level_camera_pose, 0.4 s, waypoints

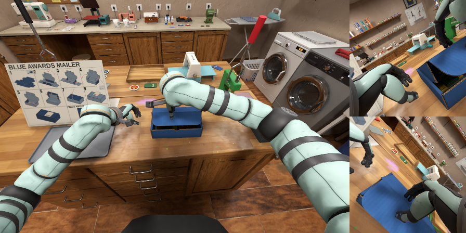R -13 390 388, 0 100 -4, -4 4 100, 36, tips 13 15 105, 18 64 105, 3 63 105. L -159 425 386, 33 93 20, 3 20 -98, 24, tips 13 -21 105, 18 -58 106, 3 -57 106. Base. Head 0 42. Camera 539, 0 73 68, 100 0 0
R497597347500600496496504600036t500500500i500500500m500500500 L460606346533593520503520402024t500500500i500500500m500500500 B500500500 E500500

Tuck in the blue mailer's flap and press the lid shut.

Rm500499500 L462608347538590523478532408024 E500501
